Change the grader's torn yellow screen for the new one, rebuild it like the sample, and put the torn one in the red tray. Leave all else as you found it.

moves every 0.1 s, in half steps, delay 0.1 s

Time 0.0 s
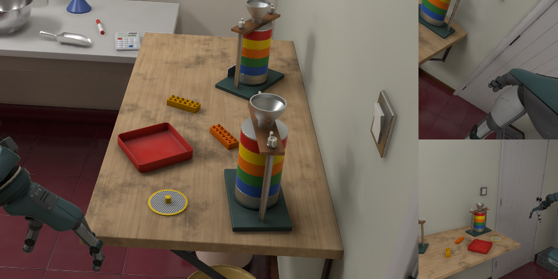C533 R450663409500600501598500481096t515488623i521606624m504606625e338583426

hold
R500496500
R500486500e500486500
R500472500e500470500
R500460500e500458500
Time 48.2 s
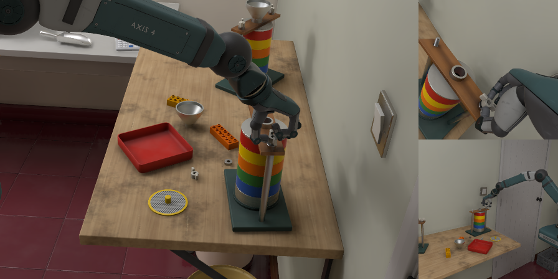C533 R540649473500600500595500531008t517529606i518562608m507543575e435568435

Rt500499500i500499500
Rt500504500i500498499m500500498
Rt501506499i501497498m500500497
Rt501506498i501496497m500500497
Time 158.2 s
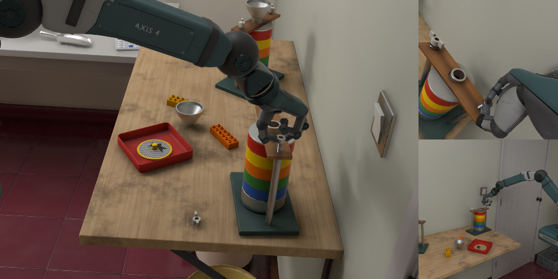C533 R544648470500600500596500529006t518532606i518562607m506545563e436568434

R500518500
R500522500t499503499i501495498
R500522500
R498514499
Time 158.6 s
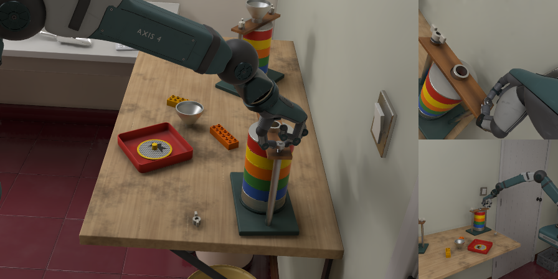C533 R544651470500600500596500529006t518532606i518562607m506545563e437569434

hold
hold
hold
hold
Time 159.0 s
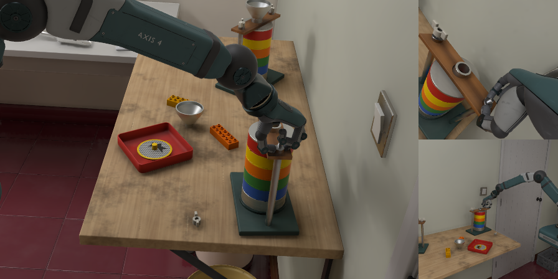C533 R544653470500600500596500529006t517532606i518561608m506544563e437570434

hold
Rt500502499i501496498
Rt500501500i500499500
Rt500499500i500501500
Rt500496501i500503500
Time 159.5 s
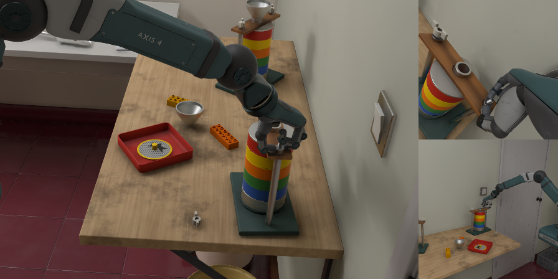C533 R543653470500600500596500529007t517532606i518562608m506544563e437570434

Rt499494501i499505500
Rt500492500i499508500m500499505
Rt500493500i499508500m500500506
Rt500495500i499506500m500500506
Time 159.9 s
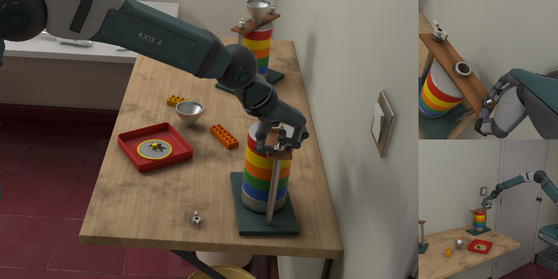C533 R543653470500600500596500529016t517525607i517568607m506544566e437570434

R500498500t500498500m500500506
R500484500i499502500m500499506
R500466500t500503499i500498500m500500503
R491456501t500505499i501495499m500500498
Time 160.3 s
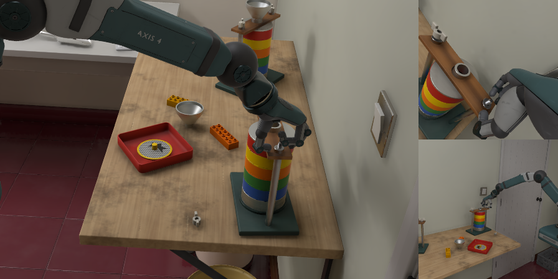C533 R544651470500600500596500529021t517522607i517573607m506543574e437569434

R478458502500498500500t500502500i500497500m500500501
R453478504500496500500t500501500i500499500m500500501
R430504506500494500500t500498501i500501501
R415528506499494502500t500500499i500498500
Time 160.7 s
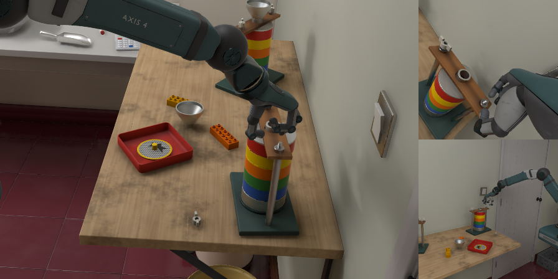C533 R537645471501600500595499530016t517525606i517569607m506543574e432565433

R411544500499494502500t500499500i500500501
R419562497
R432578496500498500500i500501500
R448590496500498500500
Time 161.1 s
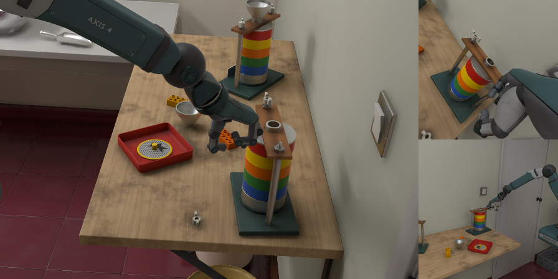C533 R519655471500600500594500534017t517524606i517569608m506544574e422558432

R456596497499498502500
R462600504499496502500
R467598508500496500500
R469596511500496500500
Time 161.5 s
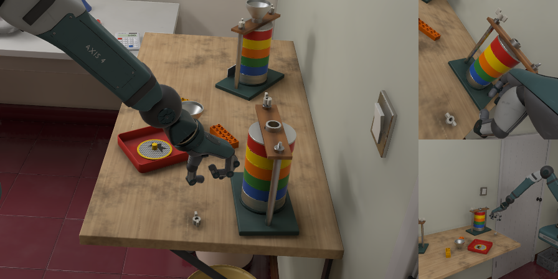C533 R510675471500600500593500536017t517524606i517569608m506544574e425560434

R471590512500496500500
R481570509500496500500
R490548504
R495522502
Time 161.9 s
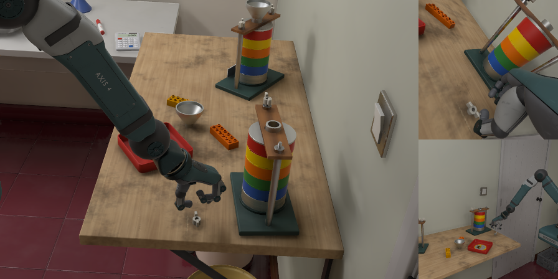C533 R506692473500600500592500538017t517524606i517569608m506544574e433567438

R497508501
hold
hold
R502510501
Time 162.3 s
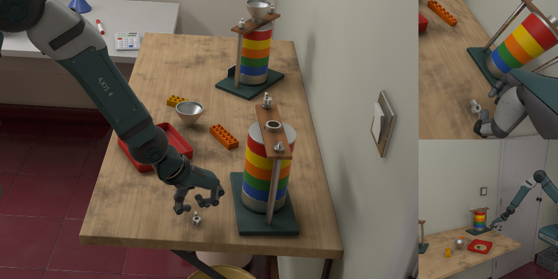C533 R505694473500600500592500538017t517524606i517569608m506544574e434569439

R502522501
R500534500
R500536500
R500530500
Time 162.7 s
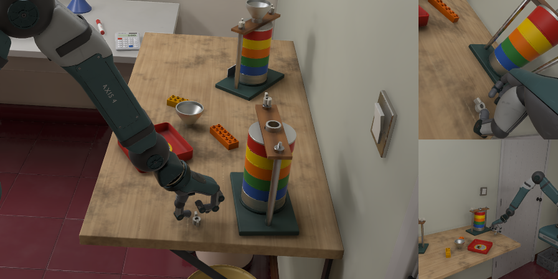C533 R505699473500600500592500538017t517524606i517569608m506544574e437571440

R500522500t500505500i500495500
R500514500
R500508500i500495500
Ri501495500
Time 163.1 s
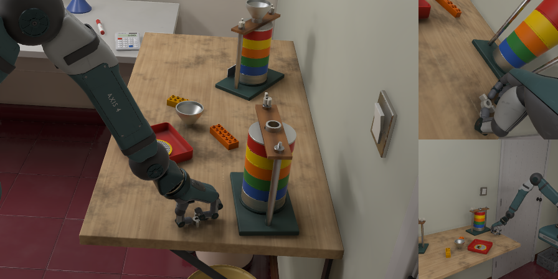C533 R505704473500600500592500539012t517528606i517565608m506544574e440575442

Rt500502500i500495500
R500500500i501495500
Rt501503500i501495500
R500502500t500501500i500499500
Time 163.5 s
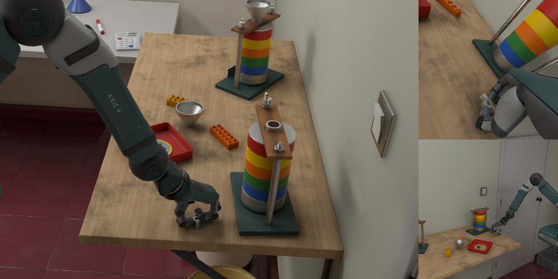C533 R505704473500600500592500539007t517530606i518560608m507544574e440575442

Rt500501499i500499499
Rt500503498i500497498m500500497
Rt501505498i501495497
Rm500500497
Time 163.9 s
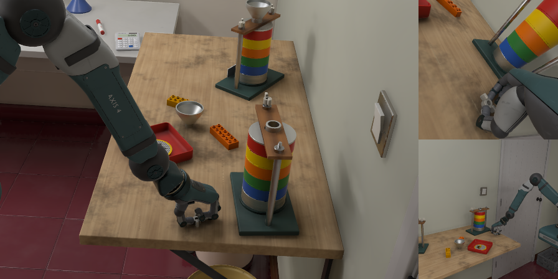C533 R505704473500600500592500539005t518532606i518559608m507544572e440575442

Rt500504498i501493497m500500497
Rm500500497
Rm500500497
R500498500m500500497
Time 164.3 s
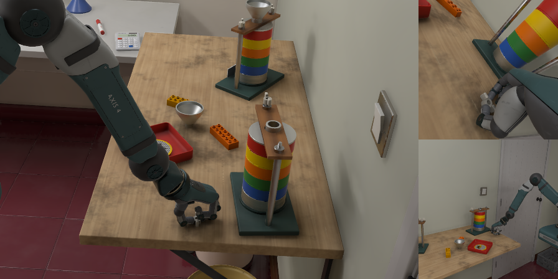C533 R505704473500600500592500539004t518532606i518560608m507544569e440575442

R500488500
R501472498m500500497
R505448498
R510426496500502500500
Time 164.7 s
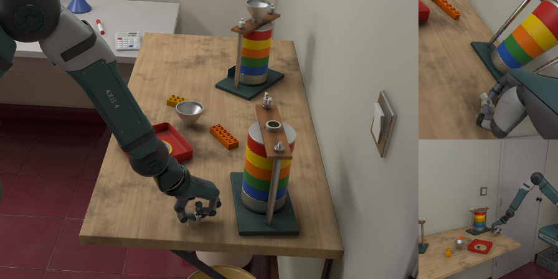C533 R506700473500600500592500538004t518533606i518560608m507544565e438573441

R520410493m500501498
R527402492500504500500
R533398492500504500500
R535398493500504500500
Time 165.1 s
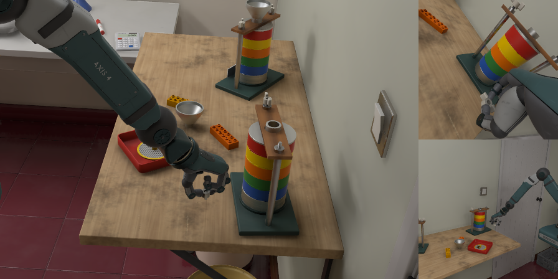C533 R510681472500600500593500536005t518533606i518560608m507545563e430565437

R536400495500504500500
R540400497
R548404498500504500500
R556412499
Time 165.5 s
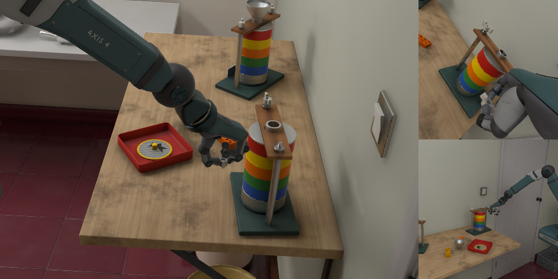C533 R518660471500600500594500534005t518533606i518560608m507545563e423559433

R569420500500504500500
R578430500500504500500
R581448497500506500500
R580468496500506500500
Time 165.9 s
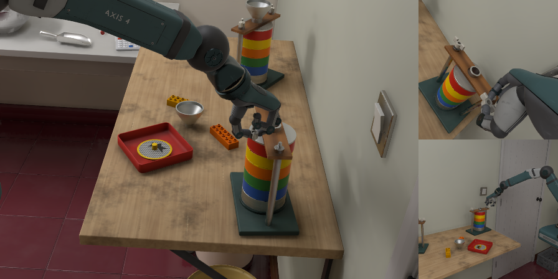C533 R533644471500600500595500531005t518533606i518560608m507545563e426561432

R561492495
R536510495
R516510498
hold
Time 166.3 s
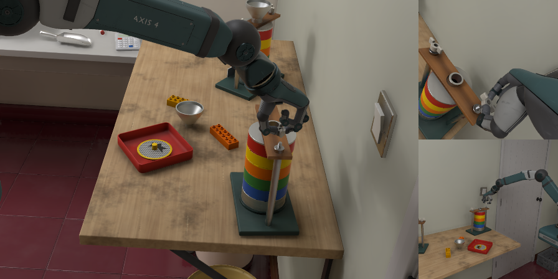C533 R544643470500600500596500529005t518533606i518560608m507545563e435567433

R501502498
hold
hold
Rt499503499
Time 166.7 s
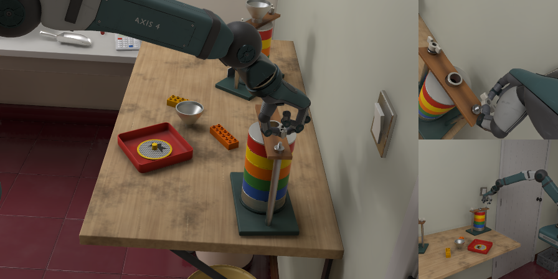C533 R544643470500600500596500529005t518533606i518560608m507545563e436568434

R498506499
R498516499501500498500
R500522500
R500520500
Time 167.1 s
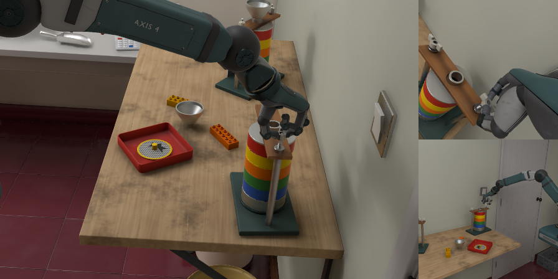C533 R544645470501600500596499529005t518532606i518560608m507545563e436568434

R500516500
R500514500
R500510500
hold
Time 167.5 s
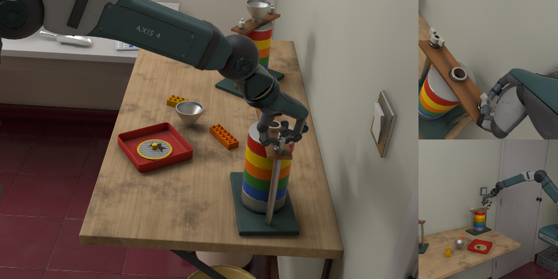C533 R544649470501600500596499529005t518532606i518560608m507545563e436569434

hold
Rt500502499i501496498
Rt501500500i500499500
Rt500498500i500502500
Rt500495501i500504500
Rt499491500i499510499m500499503
Rt499491501m500499506
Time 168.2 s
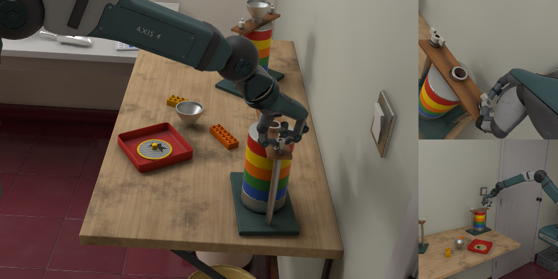C533 R544649470501600500596499529010t518529607i518563608m507545563e437569434

Rt499497499
Ri500501500m500500506
R500492500m500500506
R500478500
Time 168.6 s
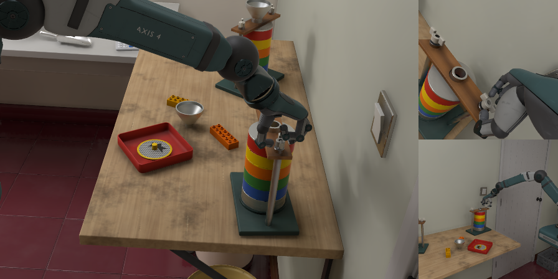C533 R544649470501600500596499529018t517524606i517570608m507544570e437569434

R493466495
R482464491
R473468487t499489504i498512505
R473474487499502502500t499485512i498519516
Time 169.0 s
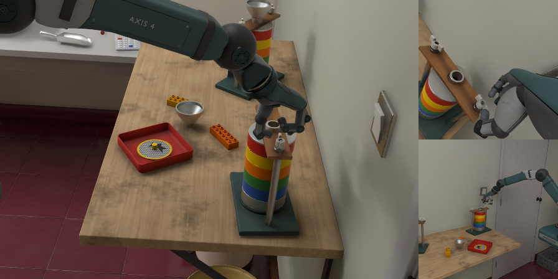C533 R542643469501600500596499529018t517524606i517570608m507544574e434567433

R478484491t499483516i498518516
Rt502489513
Rt500495506
Rt500499502
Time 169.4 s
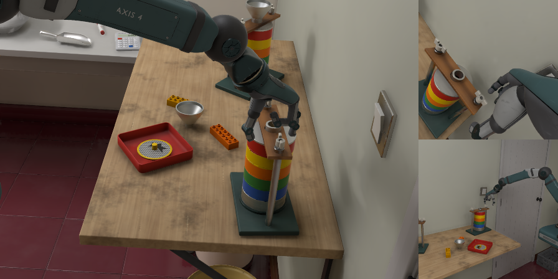C533 R538640468500600500596500528047t517505623i515590625m507544574e430563432

R501500498500500500500t500499500
hold
Rt499498500
hold
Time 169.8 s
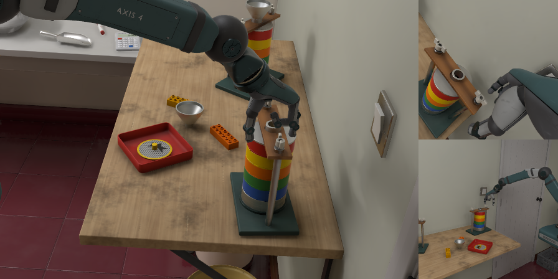C533 R538640468500600500596500528049t516503624i515590625m507544574e430563431

hold
R501512498
R501524498
R499528497
R497522497
R494512489500502500500
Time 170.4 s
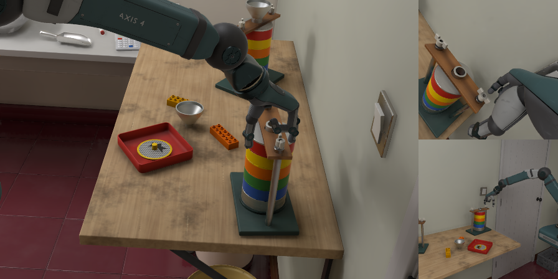C533 R538644467500600500596500528049t515503624i515590625m507544574e431564432

R490504483
R479500478500502500500
R465498479500502500500
R459500494500500500500
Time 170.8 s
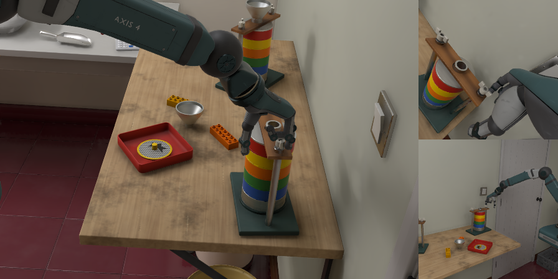C533 R536645464500600500596500527049t515503624i515590625m507544574e429562430

R461500512500496500500
R474500531499492502500i501496501
R491500542499492502500
R515502543500494500500i502496501
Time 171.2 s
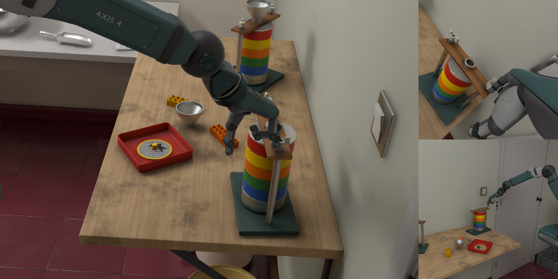C533 R529645466500600500596500529050t515503624i514593625m507544574e424559430

R533502535i502498500
R542502513500500500500i502501500
R542502491500504500500i501503500
R531500472500506500500i500505500
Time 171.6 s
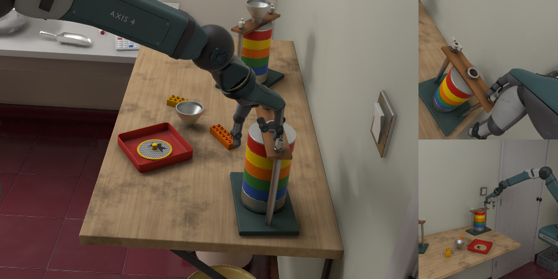C533 R534645472500600500595500531047t515503624i516585626m507544574e429563433

R514500460500508500500i499505499
R491500458i498505499
R472500463500504500500i498503499
R459498479i498501500
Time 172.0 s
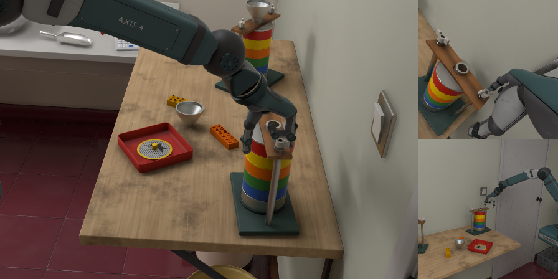C533 R537646466500600500596500527050t515503624i517592625m507544574e430563431

R457498500500498500500i498498500
R465500522500494500500i498495501
R480500537500492500500i500493501
R502500542500492500500i502493501
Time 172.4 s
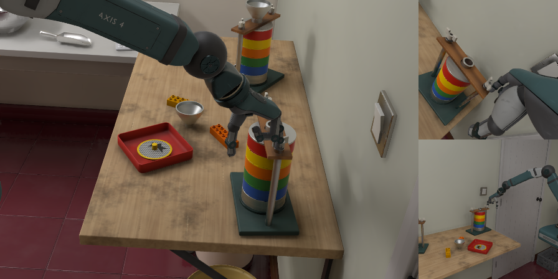C533 R529646465500600500596500528052t515503624i512595624m507544574e424559430

R522502541
R539502527i503499500
R545502506500502500500i502503500
R539502484500504500500i502505500
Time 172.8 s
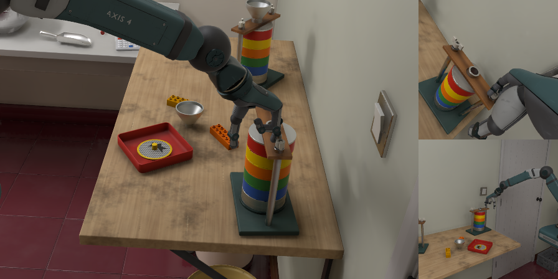C533 R533646471500600500595500531047t515503624i514585625m507544574e428562433

R525500465500506500500i500506500
R502500458500508500500i499506500
R483500458i498505499
R465500470
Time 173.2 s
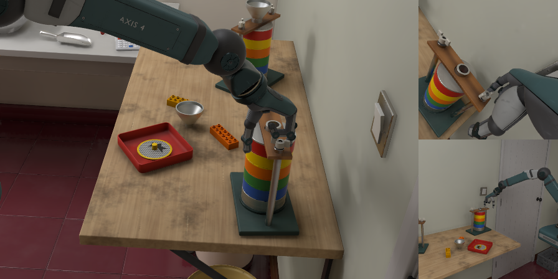C533 R537646467500600500596500528049t515503624i517591626m507544574e431564432

R457500489500500500500i498499500
R461498512500496500500
R471498529500494500500i499494501
R492500540500492500500i501493501
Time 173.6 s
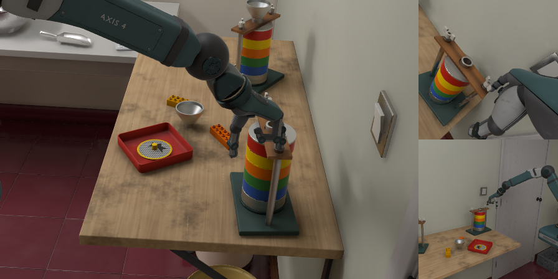C533 R530646464500600500596500528052t515503624i513596624m507544574e425559430

R511500546i503494501
R531502536
R543502517i503501500
R544502494500502500500i502504500
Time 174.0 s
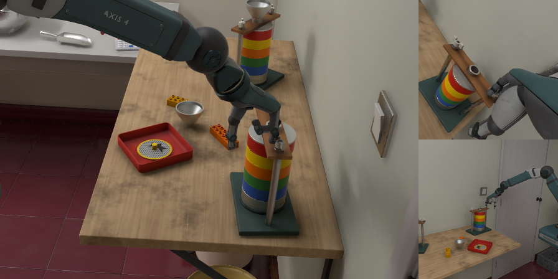C533 R532646471500600500595500531047t515503624i514585626m507544574e427561432

R534502475500506500500i501506500
R513500462500506500500i499506500
R494500456500506500500i498506499
R474500463i498504499
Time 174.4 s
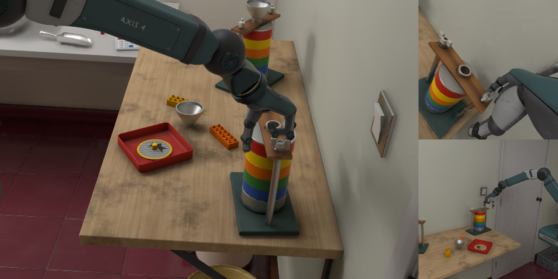C533 R538646468500600500596500528049t515503624i517589626m507544574e431564432

R460500477i498501499
R457500500500498500500i498498500
R462500519500494500500i498495500
R481500535500492500500i500493501
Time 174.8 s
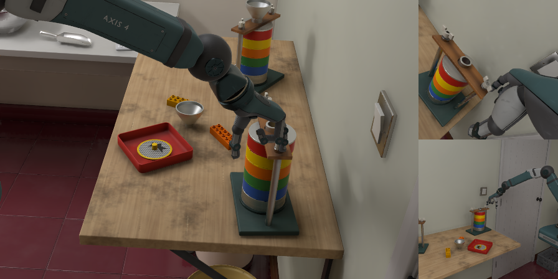C533 R531646464500600500596500527053t515503624i514597624m507544574e426560430

R500500543500492500500i502493501
R522500541
R538502529i503499501
R545502507500502500500
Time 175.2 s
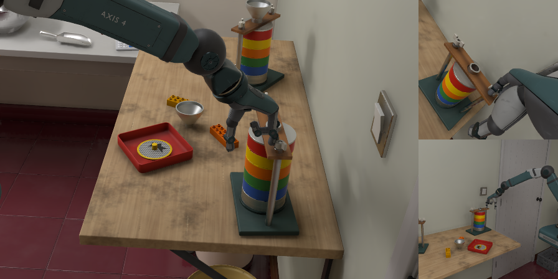C533 R530646470500600500595499531047t515503624i514586625m507544574e426561432

R540502486500504500500i502505500
R524500467500506500500
R505500457500508500500i499506499
R482500460i498506499
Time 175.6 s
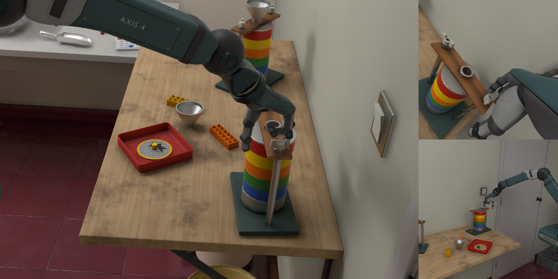C533 R538646469500600500596500529048t515503624i518587626m507544574e431564432

R466500471i498503500
R467498486i498500500
R477498497i498496501
R487500499i498493501
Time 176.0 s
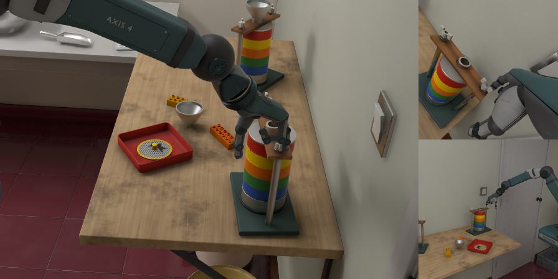C533 R533646464501600500596499527053t515503624i516597625m507544574e427561430

R494500500i499491501
Ri500489501
Ri501488501
Ri501488501
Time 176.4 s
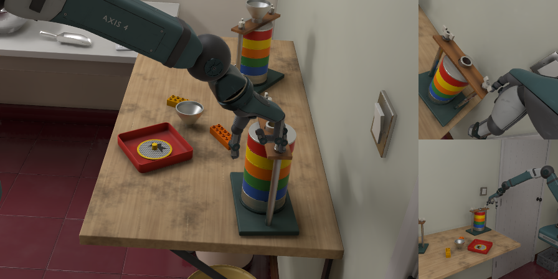C533 R532646464500600500596500527052t515503624i514596624m507544574e426560430

Ri501489501
Ri501489501
hold
Ri502490501
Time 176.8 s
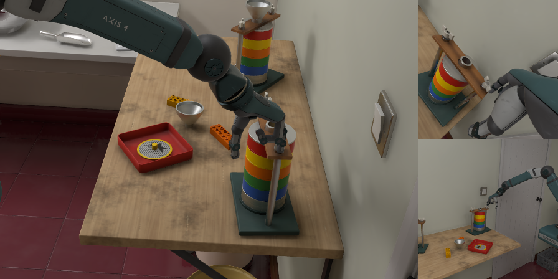C533 R532646463500600500596500527050t515503624i514592625m507544574e426560430

hold
hold
hold
R509496499
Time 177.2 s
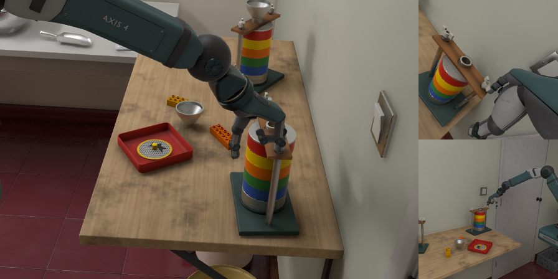C533 R532646463500600500596500527049t515503624i515590625m507544574e426560430

R520490498
R518466499i501494501
R508448506i500502500
R501450529500496500500i500507500
